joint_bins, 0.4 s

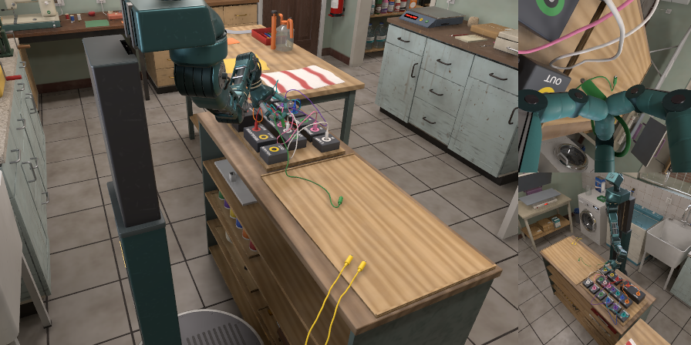R joints -56 46 66 -20 -108 120, 470 317 1038, 41 -70 -58, 3 -63 78, 1, tips 0 -6 133, 9 5 137, -9 5 137. Torso joints 735. Base. Camera -186 -933 1717, 35 76 -54, 91 -40 1

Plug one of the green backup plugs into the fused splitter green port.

145 139 98 166 142 44 0 128 128 128 128 128 128 128 128 128 128 128 128 128
